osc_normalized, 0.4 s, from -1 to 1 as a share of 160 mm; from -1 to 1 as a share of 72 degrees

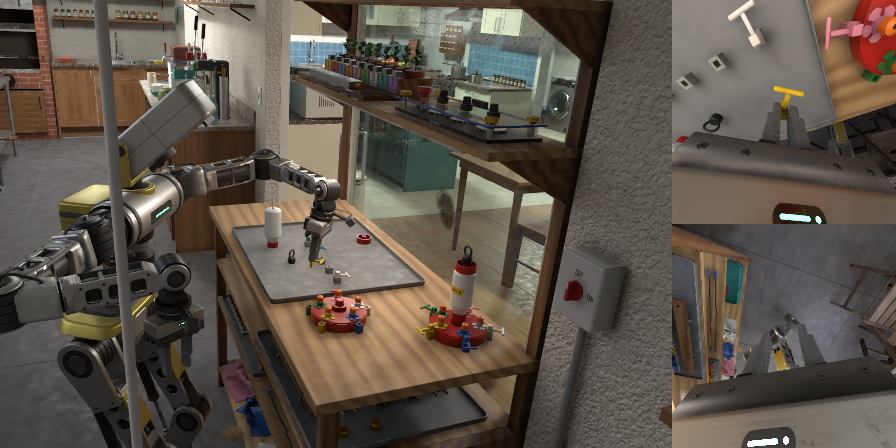R 297 -362 101, 0 0 -100, -50 -87 0, 37. L 464 250 106, -15 -3 -99, -16 -98 6, 11. Base. Camera 736 -1314 796, -12 93 -35, 99 15 5

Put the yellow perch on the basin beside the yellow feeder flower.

[0.000, 0.000, 0.000, 0.000, 0.000, 0.000, 0.33, -0.019, -0.442, 0.006, 0.005, -0.058, -0.433, 1.00, 0.000, 0.000, 0.000]
